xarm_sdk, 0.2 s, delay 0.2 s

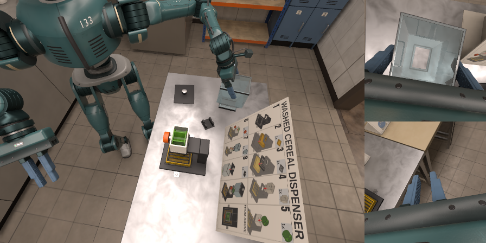R 530 -139 258, 74 7 -67, 9 -100 0, 20. L 345 553 139, 31 39 -87, 79 -62 1, 110. Base. Camera 746 146 708, -48 19 -86, 36 93 0
right.set_servo_cartesian([530.0, -138.6, 257.8, 180.0, -48.0, 5.2])
right.set_gripper_position(153)
left.set_servo_cartesian([345.0, 552.6, 139.5, 179.7, -29.6, 51.9])
left.set_gripper_position(849)
base.move(0.0, 0.0, 0.0)

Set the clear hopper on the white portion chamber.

left.set_gripper_position(695)
base.move(0.1, -0.1, 0.0)
